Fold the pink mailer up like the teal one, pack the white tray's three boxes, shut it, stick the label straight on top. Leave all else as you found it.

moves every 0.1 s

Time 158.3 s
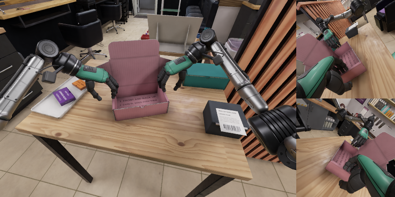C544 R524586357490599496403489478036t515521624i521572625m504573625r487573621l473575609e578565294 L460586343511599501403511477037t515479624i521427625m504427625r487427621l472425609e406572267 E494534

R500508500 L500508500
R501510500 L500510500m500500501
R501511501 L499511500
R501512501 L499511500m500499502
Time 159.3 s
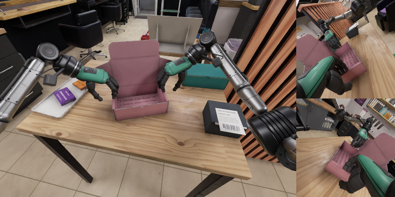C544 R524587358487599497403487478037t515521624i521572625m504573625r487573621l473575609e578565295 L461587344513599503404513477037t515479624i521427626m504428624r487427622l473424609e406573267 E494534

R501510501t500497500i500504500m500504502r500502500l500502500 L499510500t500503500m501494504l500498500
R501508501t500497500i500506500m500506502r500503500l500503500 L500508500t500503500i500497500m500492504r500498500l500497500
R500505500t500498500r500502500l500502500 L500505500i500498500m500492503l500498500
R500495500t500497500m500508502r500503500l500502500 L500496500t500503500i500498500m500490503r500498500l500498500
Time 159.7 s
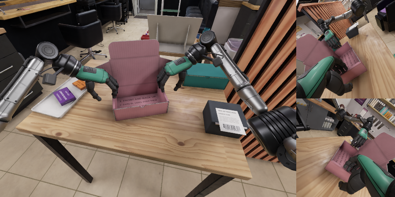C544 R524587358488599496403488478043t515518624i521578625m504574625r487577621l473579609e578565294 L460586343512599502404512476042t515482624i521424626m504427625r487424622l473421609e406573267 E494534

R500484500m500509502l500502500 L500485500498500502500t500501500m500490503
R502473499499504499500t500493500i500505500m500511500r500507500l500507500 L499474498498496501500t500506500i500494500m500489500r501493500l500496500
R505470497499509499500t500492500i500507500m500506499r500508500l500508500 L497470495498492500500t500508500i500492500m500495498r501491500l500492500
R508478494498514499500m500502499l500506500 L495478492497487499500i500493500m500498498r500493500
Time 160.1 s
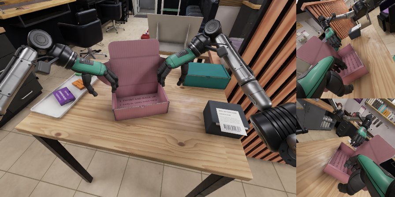C544 R525578357490599496402489484058t515512624i521583626m504586626r487583621l473586609e580563294 L460578342511599500405510471057t515488624i521418626m504413627r488417622l473416609e405569268 E494534

R509488494497517500500l500502500 L494487491497483499500t500504500m500501498l500497500
R510494495496519500500e520506488 L494493491497482499500m500501499l500499500
R510493495497519500500 L494493491497482499500
R509493494497518499500 L494493490497482499500
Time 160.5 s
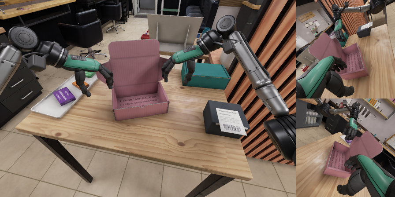C544 R529573355489599494401490510062t515509624i521585625m504586625r487586621l473588609e588565290 L457573338512599499415510447062t515492624i521415626m504414625r487414622l473412609e400570262 E494534

R509493493497518499500 L494493490497482499500
R510493494497519500500 L493493490496482499500
R510494494497519500500 L493493491496482499500
R510494495497518499500 L494494491497482500500
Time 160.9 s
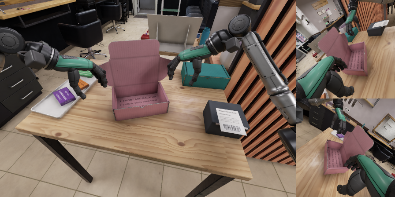C544 R533571352488599493407492537062t515508624i521585625m504586625r487586621l473588609e594566285 L455571334514599498433508427062t515492624i521415626m504414625r487414622l473412609e396570257 E494534

R510493494497518499500 L494493491497482500500
R509492494497519500500 L494493491497482499500e490495491
R509493494497519500500 L494493491497482499500
R510493494497518499500 L494493490497482499500
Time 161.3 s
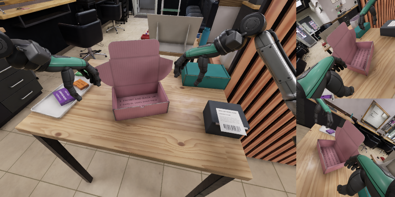C544 R536568350487599492421494561062t515508624i521585625m504586625r487586621l473588609e600566281 L452568331515599498455505411062t515492624i521415626m504414625r487414622l473412609e392569253 E494534

R510493494496518499500 L494493490496482499500
R509493495496518500500 L494494491496483499500
R508494495497516500500 L494494492497484500500
R507495496498513499500 L495495494498487500500
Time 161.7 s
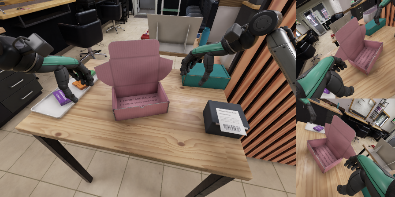C544 R540565347485598491439498579062t515508624i521585625m504586625r487586621l473588609e604565277 L450565327517598498479501402062t515492624i521415626m504414625r487414622l473412609e390567252 E494534

R505497497499509499500 L497496495498491500500
R502498498499505500500 L498498498499495500500
L500499499
hold
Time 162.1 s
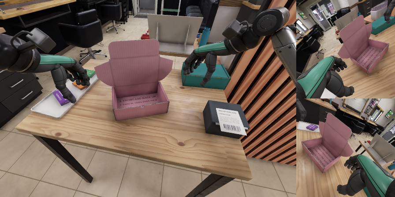C544 R542564346485598491446500584062t515508624i521585625m504586625r487586621l473588609e605565277 L449564325518598498488500401062t515492624i521415626m504414625r487414622l473412609e390567252 E494534

hold
R500500500 L500500500
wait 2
Lt500502500i501497500m500499500r500501500
Lt500508501i501490501m500494501r500516496l501508501
Lt500515500i502487501m501486501r501539478l504530496
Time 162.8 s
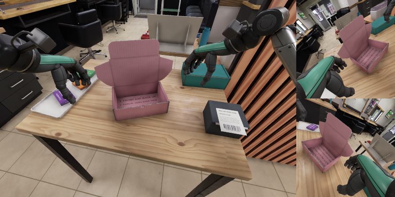C544 R542564346485598490446500584062t515508624i521585625m504586625r487586621l473588609e605565277 L449564326517598498487500401074t515498625i522407626m504410626r487426619l473418610e390567252 E494534

Lt500517498i502484498m502483500r502540459l507548475
Lm502486499r504526456l505537455
Lr502508472l503516460
Ll500499480
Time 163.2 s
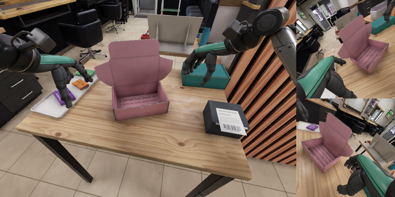C544 R542564346485598490446500584062t515508624i521585625m504586625r487586621l473588609e605565277 L449564326517598498487500401096t515511623i523396625m506394625r490461571l479463565e390567252 E494534

Lr500500497l500499495
Lr500499496l500499496
hold
Lr500500498
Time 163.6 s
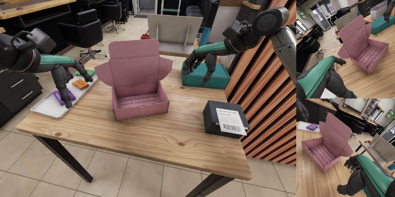C544 R542564346485598490446500584062t515508624i521585625m504586625r487586621l473588609e605565277 L449564326517598498487500401096t515512623i523396625m506393625r490460567l479461560e390567252 E494534

Lr500500499
L500500499
L501500489
L502499477
L503499470
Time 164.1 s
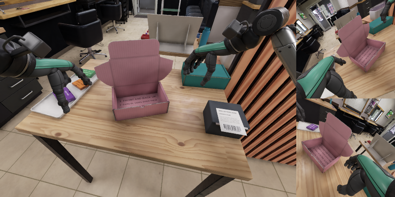C544 R542564346485598490446500584062t515508624i521585625m504586625r487586621l473588609e605565276 L450564319517598498487500401096t515512623i523396625m506393625r490460566l479461560e388567249 E494534

L503500471
L502500481
hold
L500500499
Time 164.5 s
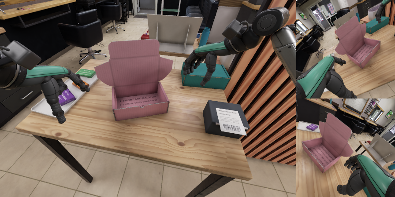C544 R542564346485598490446500584062t515508624i521585625m504586625r487586621l473588609e605565277 L450564313517598498487500401096t515512623i523396625m506393625r490460566l479461560e386566244 E494534

hold
hold
hold
B504502492
B513507478
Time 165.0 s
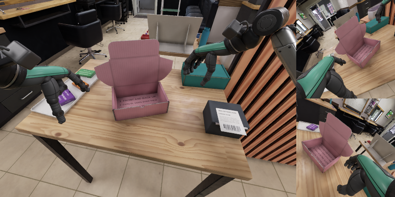C544 R541564347485598491446500584062t515508624i521585625m504586625r487586621l473588609e605565277 L450564313517598498487500401096t515512623i523396625m506393625r490460566l479461560e386567245 E494534

B522512462
B527514454
B527513455
B520510466
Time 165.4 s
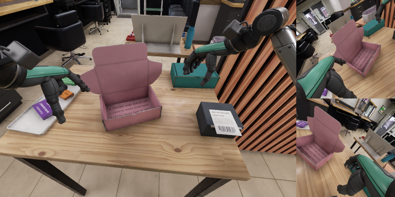C544 R542564346485598490446500584062t515508624i521585625m504586625r487586621l473588609e606565276 L451564313518598498487500401096t515512623i523396625m506393625r490460566l479461560e387566244 E494534

B509505483
hold
hold
hold
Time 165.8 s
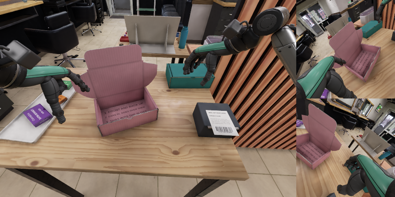C544 R541564347485598491446500584062t515508624i521585625m504586625r487586621l473588609e605565277 L450564313517598498487500401096t515512623i523396625m506393625r490460566l479461560e386567245 E494534

hold
hold
hold
hold
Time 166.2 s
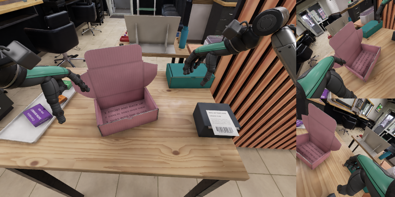C544 R542564346485598490446500584062t515508624i521585625m504586625r487586621l473588609e605565276 L450564313517598498487500401096t515512623i523396625m506393625r490460566l479461560e386566244 E494534

hold
hold
hold
hold
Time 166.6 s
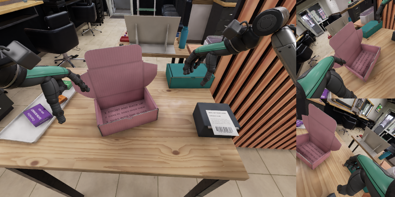C544 R542564346485598490446500584062t515508624i521585625m504586625r487586621l473588609e605565277 L450564313517598498487500401096t515512623i523396625m506393625r490460566l479461560e386566244 E494534

E501500
E515500
E541499
E572497
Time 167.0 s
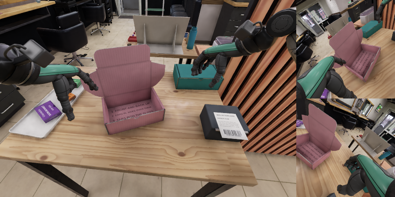C544 R551564343484598492453500588062t515508624i521585625m504586625r487586621l473588609e609565268 L458564317517598496479500402096t515512623i523396625m506393625r490460566l479461560e388566254 E499534

E593496
E595496
E573498
hold
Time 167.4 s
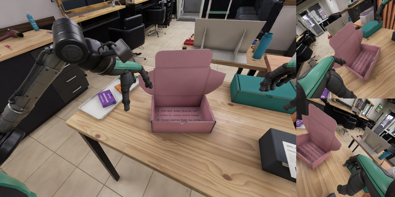C542 R588565317482598498487500599062t515508624i521585625m504586625r487586621l473588609e615565227 L491565326515598491446500416096t515512623i523396625m506393625r490460566l479461560e404567292 E520533

hold
hold
hold
hold
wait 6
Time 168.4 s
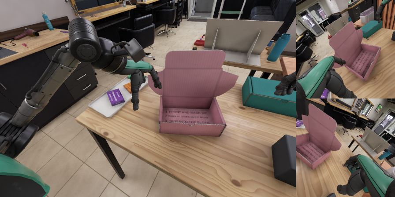C542 R591565314482598498491500600062t515508624i521585625m504586625r487586621l473588609e615565223 L495565327514598490443500418096t515512623i523396625m506393625r490460566l479461560e406567295 E522533

L491502509501503501500t500492502i500503501m500503500
L482504519502506501500i500505501m500505500
L473507528502508502500t500493501i500504500m500505500
L468508533503510503500m500505500
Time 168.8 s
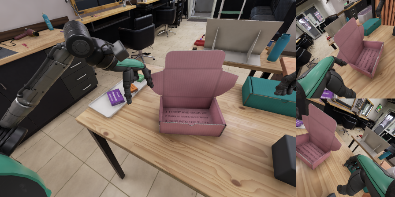C542 R591565314482598499491500600062t515508624i521585625m504586625r487586621l473588609e615565223 L487567335511599491436500424088t515504625i523404627m506399625r490460566l479461560e401566292 E522533

L465509536504511503500m500505500
L465509537504512503500
L464510538504512503500t500497500i501493498m500501500
L464510538504512503500t500490501i501497499m500504500r500500498l500500498
